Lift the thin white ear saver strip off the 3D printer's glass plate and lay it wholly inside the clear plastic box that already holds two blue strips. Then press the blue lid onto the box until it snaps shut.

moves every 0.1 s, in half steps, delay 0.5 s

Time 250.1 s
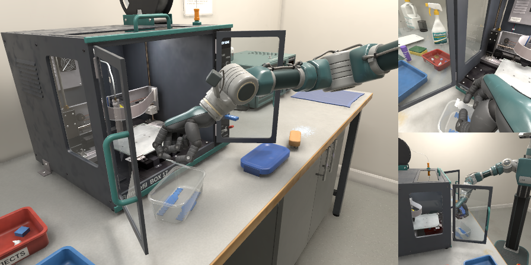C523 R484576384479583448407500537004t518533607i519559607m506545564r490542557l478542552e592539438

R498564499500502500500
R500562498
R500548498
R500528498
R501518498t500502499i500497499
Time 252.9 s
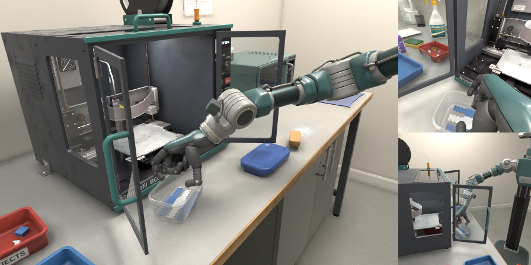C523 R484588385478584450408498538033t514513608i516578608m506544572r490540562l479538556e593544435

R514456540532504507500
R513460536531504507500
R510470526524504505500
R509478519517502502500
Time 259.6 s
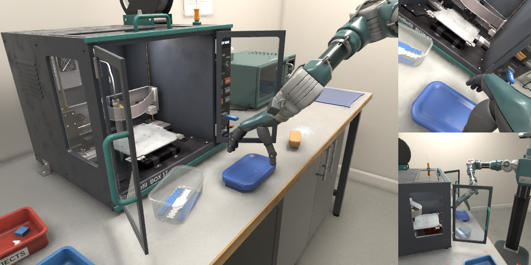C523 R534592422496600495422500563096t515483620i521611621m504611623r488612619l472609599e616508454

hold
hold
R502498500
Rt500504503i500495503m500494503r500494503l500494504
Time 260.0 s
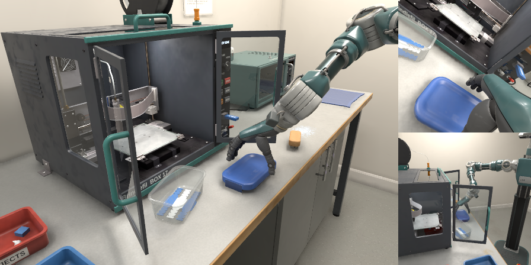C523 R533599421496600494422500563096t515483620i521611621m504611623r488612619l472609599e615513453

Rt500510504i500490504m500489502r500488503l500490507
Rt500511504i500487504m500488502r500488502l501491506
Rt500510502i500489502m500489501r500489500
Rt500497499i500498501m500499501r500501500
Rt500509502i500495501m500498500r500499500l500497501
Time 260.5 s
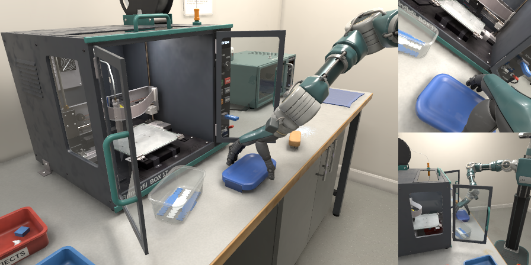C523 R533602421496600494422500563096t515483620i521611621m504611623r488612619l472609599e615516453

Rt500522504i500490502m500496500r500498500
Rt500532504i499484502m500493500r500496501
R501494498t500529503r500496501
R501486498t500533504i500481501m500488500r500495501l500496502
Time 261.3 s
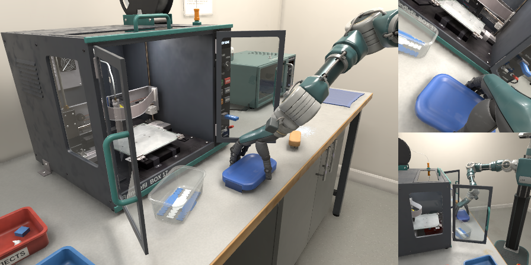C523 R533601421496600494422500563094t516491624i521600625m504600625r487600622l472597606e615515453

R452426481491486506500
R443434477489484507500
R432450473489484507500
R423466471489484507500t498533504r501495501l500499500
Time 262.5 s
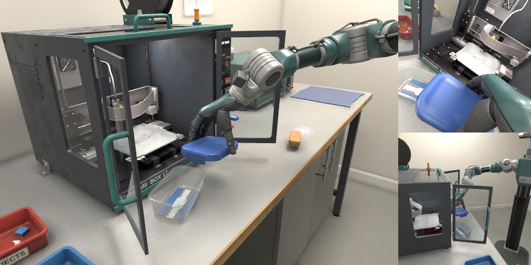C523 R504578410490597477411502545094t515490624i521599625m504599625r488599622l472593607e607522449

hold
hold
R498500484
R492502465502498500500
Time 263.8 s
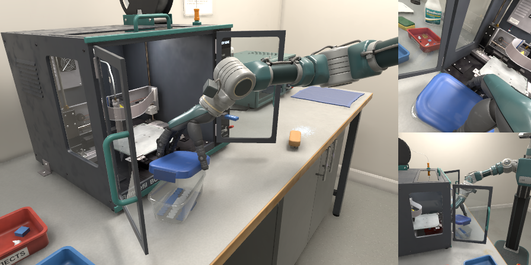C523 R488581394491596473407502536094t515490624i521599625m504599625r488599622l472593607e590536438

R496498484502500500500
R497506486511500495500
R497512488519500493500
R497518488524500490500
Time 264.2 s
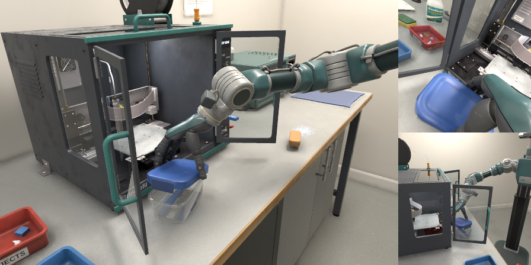C523 R487585392491596473407502536094t515490624i521599625m504599625r487600622l472594607e589539436

R500518490524500490500
R500516492520500491500
R501514494517500494500
R501512496
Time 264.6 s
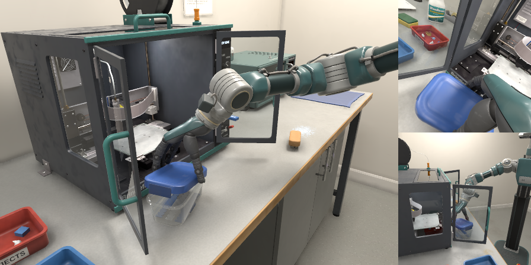C523 R486586390492597475407502536094t515490624i521599625m504599625r487600622l472594607e586540434

R501512498
R504518499
R504524499
R504532499
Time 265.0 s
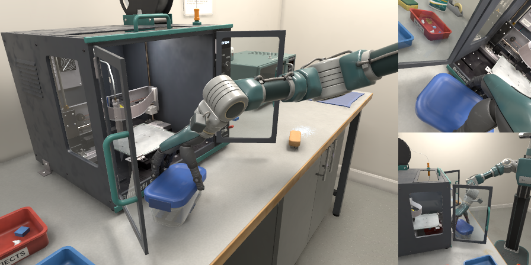C523 R486590389499600491407502536094t515490624i521599625m504599625r487600622l472594607e581542428

R504536499501500498500
R504536499i499480502m500488500r500497500l500497501
R504536499
hold
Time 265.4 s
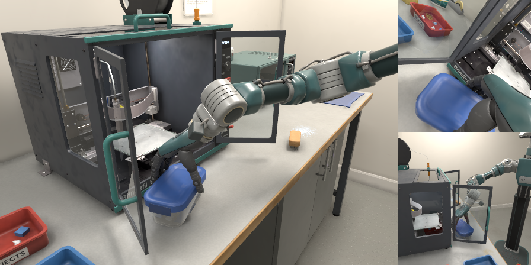C523 R485591388500600495407501536094t515490624i521599625m504599625r487600622l472595607e580542427

hold
R504520499t501534504r500496501
R504508499
R504498499
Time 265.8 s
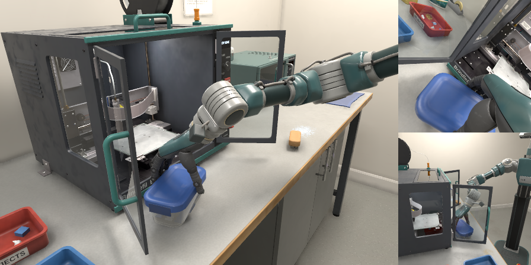C523 R485591388499600496407500536095t515489623i521599625m504599625r487599622l472595607e579543426

R506488499
R506480499
R503476497498500500500e499486506
R503482497
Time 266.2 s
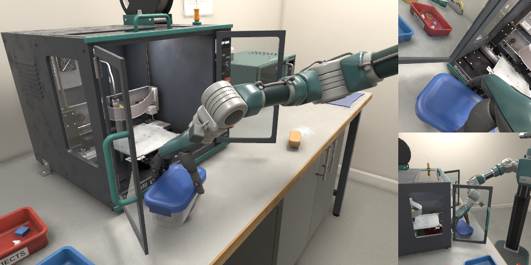C523 R485591389499600496407501536094t515489623i521598625m504599625r487599622l472594607e579543426

hold
Rt499533504r501497500
hold
hold
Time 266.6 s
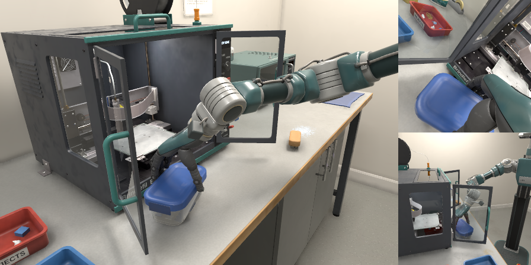C523 R485589389501600496407502536094t516490624i520598625m504599625r487599622l472593608e579542427

hold
R507504494
R510512491
R508516492t498533504
R505514495t498525504i500485502m500491500l501498501
Rt499508502i500495501m500497500r500499500l500499500
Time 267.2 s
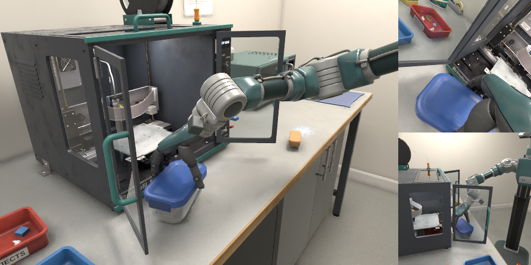C523 R486588389501600496407502536094t516489624i520598625m504599625r487599622l472593608e579541427

Rt501500500i500501500m500501500r500501500l500501500
R502502500t501499499i500501500m500501500r500501500l500502499
Rt500499499i500502500m500502500r500502500
Rt500498499i500502500m500502500r500503500l499504499
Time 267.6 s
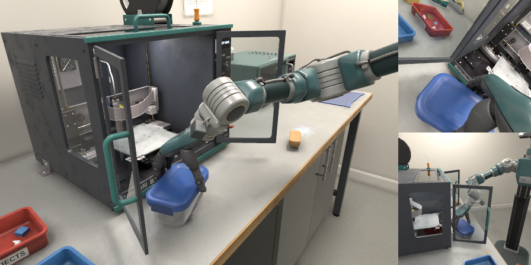C523 R487590388501600496407502536094t516489624i520598625m504599625r488599622l472593608e580542427

Rt500494497i500506499m500507500r500508499l499507497
Rt500490495i500514494m500514495r500514495l500511494
Rt497491495i500512494l500515491
Rt499496498i500506496r500507496l500510493
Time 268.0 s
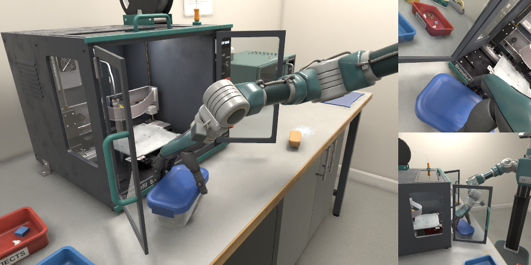C523 R487591388500600496407502536096t516487623i521600625m504600625r487600622l473593608e580542427

Rt503500500i500504497l500506496
Rt502502501i500503498l499504497
Rt501501500i501503497
Ri501503497
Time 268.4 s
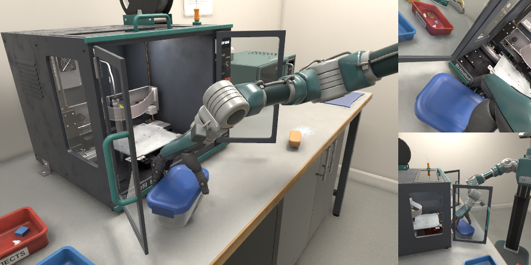C523 R487592388501600496407502536096t516481620i521609623m504608624r487609620l472600604e580542427

Rt499500500i501504497l500501499
Ri500504497
R503494497i500504497
R503484497i500504497
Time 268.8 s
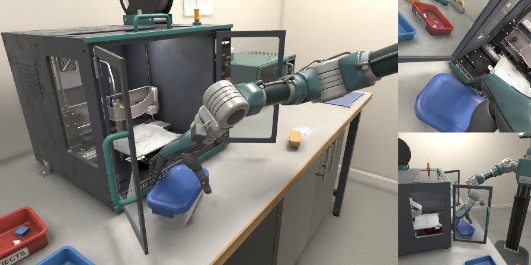C523 R487592388501600496407502536096t517478618i520612622m504615620r487616616l472611598e580542427

R503468497500500502500i500504497
R508452498501500504500i500504497
R516440498502502510500i500504497
R526432498506504517500i500504497
R539434499508506525500i500504497
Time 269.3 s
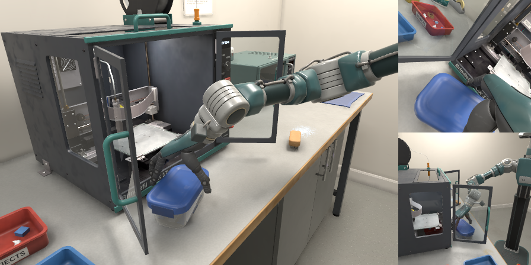C523 R487591388501600496407502536096t515479618i521611622m504615620r487616616l472611597e580542427

R547440497511506530500i500503497
R549448497512506532500i501503497
R545454497511506528500e532484529
R536464497508506523500
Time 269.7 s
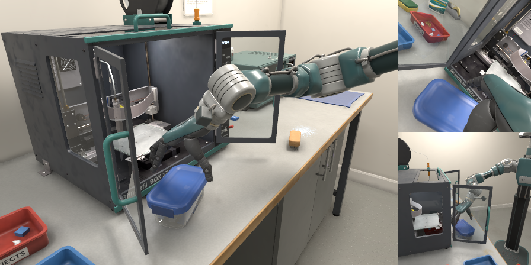C523 R488581387496600497407498537096t515479618i521611622m504615620r487616616l472611597e581540429

R526474498506504515500i500502499
R516486496502502510500
hold
hold
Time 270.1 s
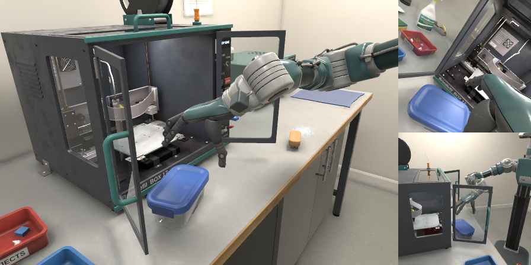C523 R496570388475597505411476540096t515479618i521613621m504615620r487616616l472611597e587537435

hold
hold
hold
hold
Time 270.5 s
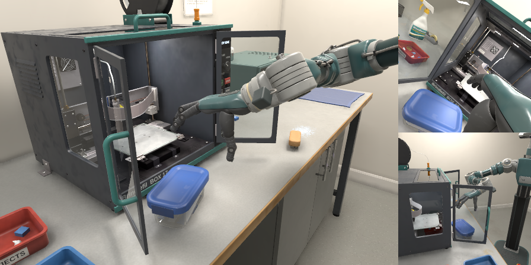C523 R500565388466594508416466541096t515479618i521615619m504615620r487616616l472611597e591536438

hold
hold
hold
hold
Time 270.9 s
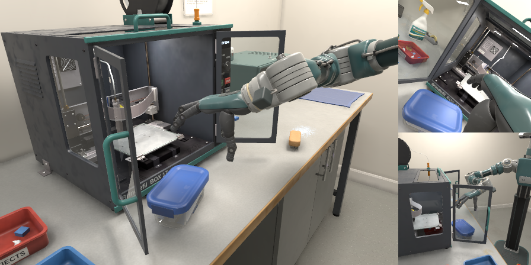C523 R500565388466594508415466541096t516479618i521615619m504615620r487616616l472611597e591536438

hold
hold
hold
hold
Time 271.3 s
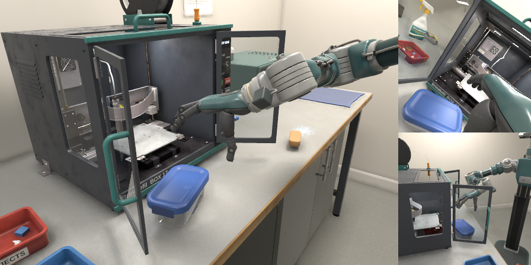C523 R500565388466594508415466541096t515479618i521615619m504615620r487616616l472611597e591536438

done
